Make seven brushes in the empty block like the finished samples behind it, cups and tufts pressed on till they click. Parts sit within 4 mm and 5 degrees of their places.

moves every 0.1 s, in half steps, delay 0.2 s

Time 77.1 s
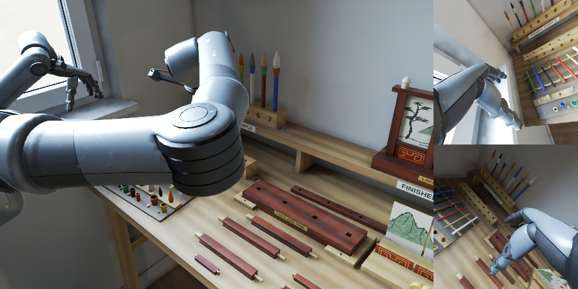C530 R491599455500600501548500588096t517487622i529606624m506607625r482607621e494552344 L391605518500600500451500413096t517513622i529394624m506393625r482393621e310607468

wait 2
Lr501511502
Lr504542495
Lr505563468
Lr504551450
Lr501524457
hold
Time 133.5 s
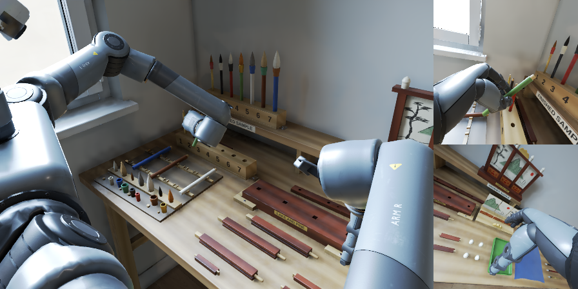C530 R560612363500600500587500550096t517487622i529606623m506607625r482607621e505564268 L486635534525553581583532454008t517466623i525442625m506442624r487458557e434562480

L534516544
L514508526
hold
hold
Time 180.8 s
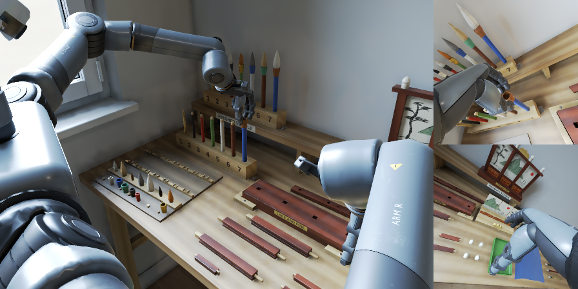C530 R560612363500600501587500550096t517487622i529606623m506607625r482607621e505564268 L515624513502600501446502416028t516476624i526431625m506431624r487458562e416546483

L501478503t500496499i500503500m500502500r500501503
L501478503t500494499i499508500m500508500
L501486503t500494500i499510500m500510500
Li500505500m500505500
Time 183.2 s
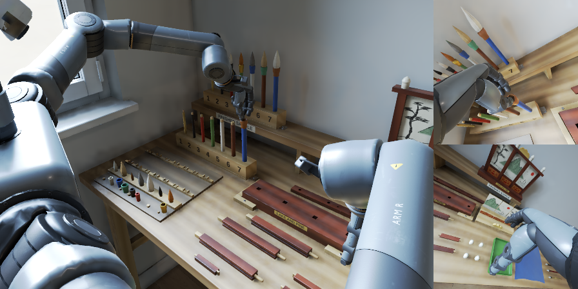C530 R561612364500600500587500550096t517487622i529606623m506607625r482607621e505564268 L514619514502600501446502416023t517472623i525433624m506433624r487460566e413545483

L398534481499496502500
L398542484499496502500e416500497
L399542482499496502500e419502492
L402540478499496502500
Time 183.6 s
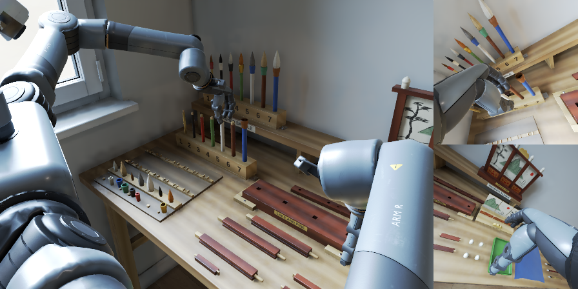C530 R560612363500600501587500550096t517487622i529606623m506607625r482607621e505564268 L493624510502600501448502414026t517474623i526431624m506431624r487460567e396544483

L402538478499496502500
L398540481499496502500
L399540482499496502500
L399540482499496502500
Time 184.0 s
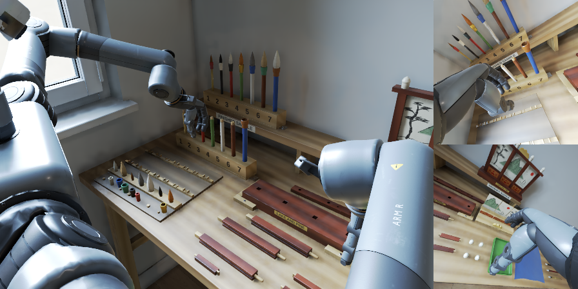C530 R560612363500600501587500550096t517487622i529606623m506607625r482607621e505564268 L472632505502600501451502413026t517474623i526431624m506431624r487460567e377547480

L401540480499496502500
L401540480501494503500
L401538480e423520442
L399538482499496502500e424520433
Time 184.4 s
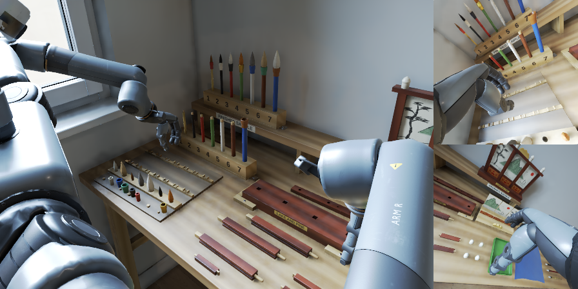C530 R560612363500600501587500550096t517487622i529606623m506607625r482607621e505564268 L450640501501600501454501411026t517474623i526431624m506431624r487460567e358551471

L401540480e437498432
L401540480500496500500e461472439
L402540481500494500500e474458445
L408540483499496502500e484462456
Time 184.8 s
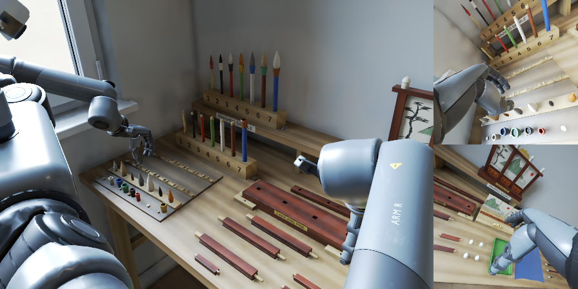C530 R560612363500600500587500550096t517487622i529606623m506607625r482607621e505564268 L428649496501600501456501410026t517474623i526431624m506431624r487460567e345551456

L434540488499498502500e498478482
L464540493499498502500e506496506
L487526498
hold
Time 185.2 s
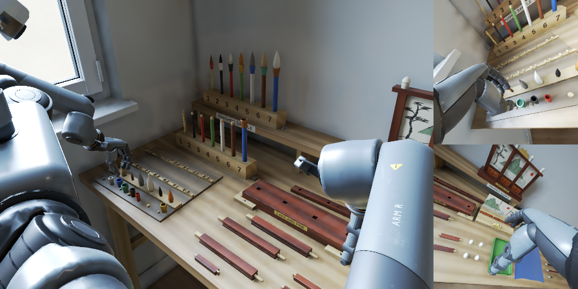C530 R560612363500600501587500550096t517487622i529606623m506607625r482607621e505565268 L413657493501600500458500409026t517474623i526431624m506431624r487460567e343546451

hold
hold
hold
hold
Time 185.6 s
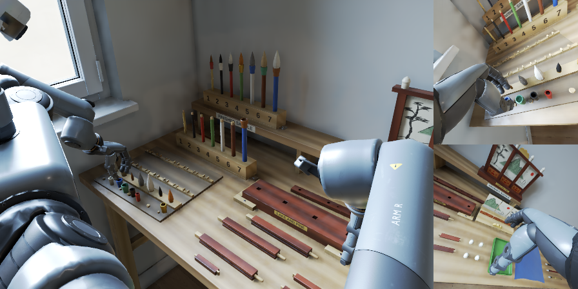C530 R560612363500600501587500550096t517487622i529606623m506607625r482607621e505564268 L413658493500600500458500409026t517474623i526431624m506431624r487460567e343546452

hold
hold
L505512492
L511526483
